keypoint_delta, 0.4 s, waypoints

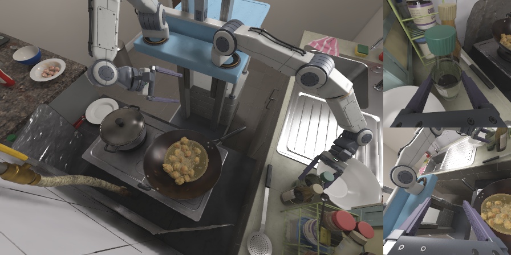R -55 470 441, 76 57 32, -14 62 -77, 80. L 460 707 159, -58 56 -59, -72 0 70, 64. Camera 1674, 0 86 51, 100 1 0

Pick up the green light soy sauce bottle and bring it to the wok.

R500500500 L500432501508500492494500506
